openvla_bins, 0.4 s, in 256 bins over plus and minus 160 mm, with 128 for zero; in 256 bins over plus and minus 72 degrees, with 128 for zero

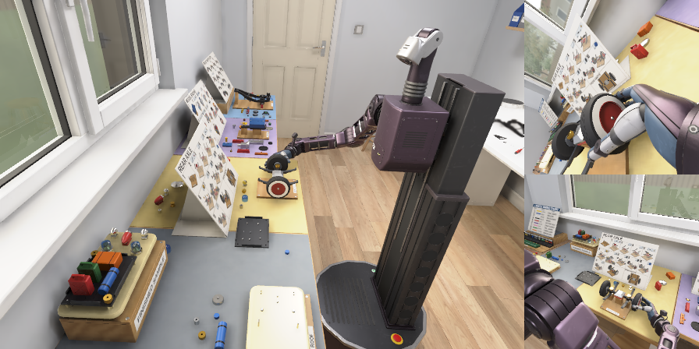R 71 -50 1403, -7 50 -86, -97 16 18, 81, tips 13 -10 103, 18 95 102, 4 92 104, -11 89 103, -24 89 84. Base. Camera 734, 3 -86 -50

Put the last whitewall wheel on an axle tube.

128 130 123 128 128 128 240 128 124 128 128 130 127 128 129 128 128 128 128 128 128 128 128 128 128
